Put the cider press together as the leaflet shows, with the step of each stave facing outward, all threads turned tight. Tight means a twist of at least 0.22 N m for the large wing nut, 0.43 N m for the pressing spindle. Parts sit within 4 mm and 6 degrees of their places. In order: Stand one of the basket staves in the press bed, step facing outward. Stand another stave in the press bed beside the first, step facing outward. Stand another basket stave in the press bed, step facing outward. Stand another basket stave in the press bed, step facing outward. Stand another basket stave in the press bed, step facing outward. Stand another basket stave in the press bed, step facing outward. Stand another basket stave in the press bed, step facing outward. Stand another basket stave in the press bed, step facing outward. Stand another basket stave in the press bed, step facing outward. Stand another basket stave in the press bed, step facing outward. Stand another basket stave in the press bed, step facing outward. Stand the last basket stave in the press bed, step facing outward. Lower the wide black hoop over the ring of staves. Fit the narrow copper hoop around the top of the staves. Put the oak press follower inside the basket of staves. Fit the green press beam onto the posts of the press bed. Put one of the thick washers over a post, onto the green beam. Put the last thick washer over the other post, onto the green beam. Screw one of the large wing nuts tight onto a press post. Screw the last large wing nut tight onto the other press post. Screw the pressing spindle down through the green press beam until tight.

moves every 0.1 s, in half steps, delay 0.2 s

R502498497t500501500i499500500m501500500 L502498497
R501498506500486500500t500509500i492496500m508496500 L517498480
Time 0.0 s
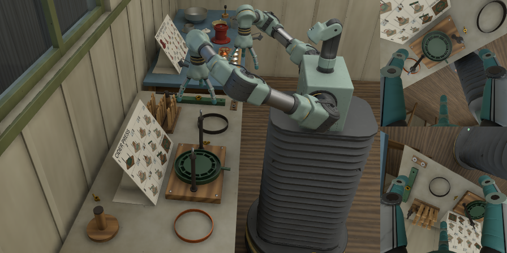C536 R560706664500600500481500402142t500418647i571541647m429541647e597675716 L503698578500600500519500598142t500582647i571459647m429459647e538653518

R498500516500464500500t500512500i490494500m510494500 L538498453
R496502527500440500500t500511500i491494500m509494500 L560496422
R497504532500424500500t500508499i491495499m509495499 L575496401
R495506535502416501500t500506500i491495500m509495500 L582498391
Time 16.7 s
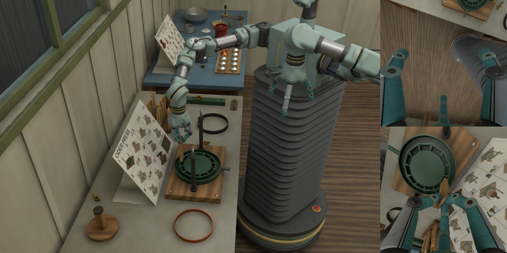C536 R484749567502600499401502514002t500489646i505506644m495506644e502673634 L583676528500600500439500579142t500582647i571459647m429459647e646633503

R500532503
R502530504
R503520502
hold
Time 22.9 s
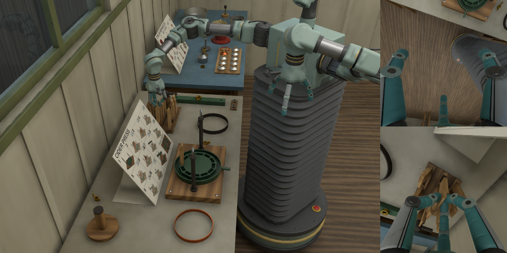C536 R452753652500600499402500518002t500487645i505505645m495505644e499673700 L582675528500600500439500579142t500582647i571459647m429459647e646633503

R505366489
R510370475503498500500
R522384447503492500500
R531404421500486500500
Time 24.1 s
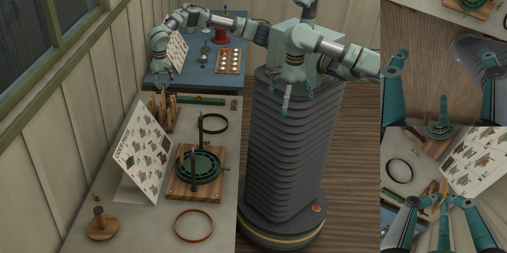C536 R464711615500600500400500496002t500487645i505505645m495505644e498650680 L583676528500600500439500579142t500582647i571459647m429459647e646633503

R546510376498480499500
R546514376498480499500
R546514376497480500500
R548514377499478502500
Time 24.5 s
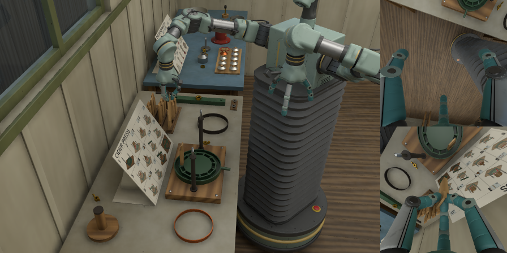C536 R472713593500600501401500484002t500487645i505505645m495505644e498650661 L583676528500600500439500579142t500582647i571459647m429459647e646633503

R546514379499478502500
R546516383500480500500
R540526398500484500500
R531534421499486502500
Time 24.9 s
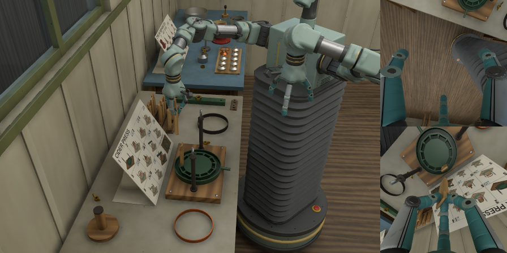C536 R480716571500600500404500471002t500487645i505505645m495505644e502652641 L583676528500600500439500579142t500582647i571459647m429459647e646633503

R518530457
R509514484497496500500
hold
hold
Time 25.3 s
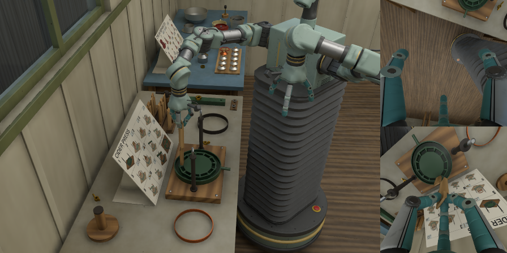C536 R485721557500600501407500464002t500487645i505505645m495505644e509657624 L583676528500600500439500579142t500582647i571459647m429459647e646633503

hold
hold
hold
hold
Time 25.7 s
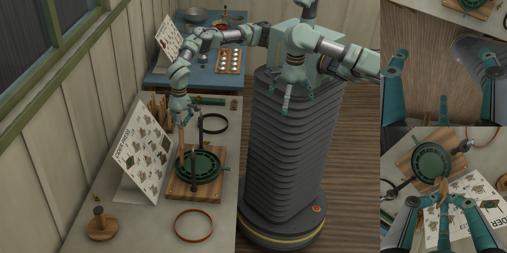C536 R485721558500600500407500464002t500487645i505505645m495505644e509657624 L583675528500600500439500579142t500582647i571459647m429459647e646633503

hold
R500498507
hold
R500498507
hold
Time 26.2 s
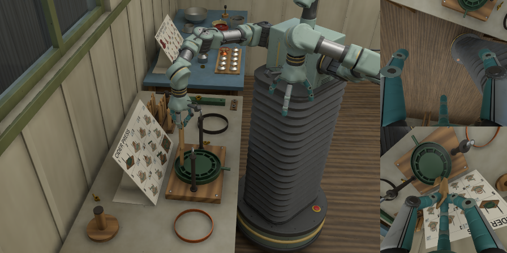C536 R485721557500600500407500464002t500487645i505505645m495505644e509657624 L583676528500600500439500579142t500582647i571459647m429459647e646633503

hold
hold
R502512504501500498500
R502528504503500500500
R502554504
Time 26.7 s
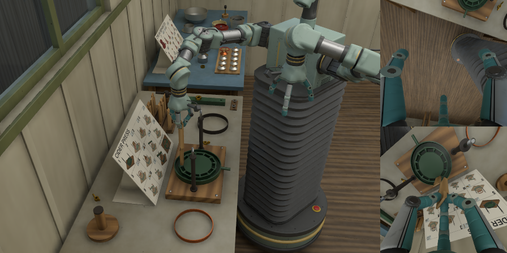C536 R484721558500600500407500464002t500487645i505505645m495505644e509657625 L583676528500600500439500579142t500582647i571459647m429459647e646633503

R502574504503500500500
R502590504
R502598504
R502590504
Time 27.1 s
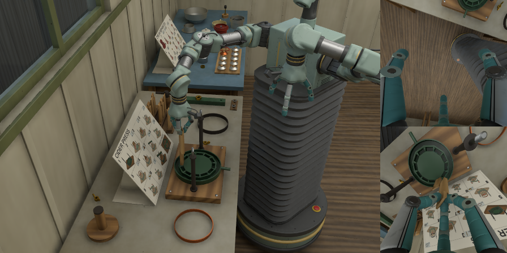C536 R485732558501600502407501464002t500487645i505505645m495505644e509662623 L583676528500600500439500579142t500582647i571459647m429459647e646633503

R502576504
R502556504
R502542504
R502534504
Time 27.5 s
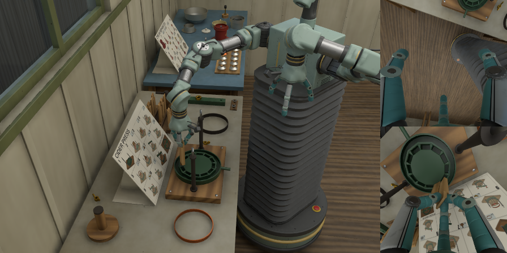C536 R484747558501600502407502464002t500487645i505505645m495505644e509673622 L583676528500600500439500579142t500582647i571459647m429459647e646633503

R502532504
R502532504
R502530504
R502522504
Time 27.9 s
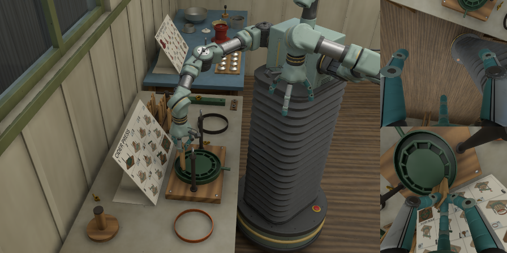C536 R484754558501600502407502464002t500487645i505505645m495505644e510678621 L583676528500600500439500579142t500582647i571459647m429459647e646633503

hold
hold
hold
hold
R502500504t500517490i480487484m519488485
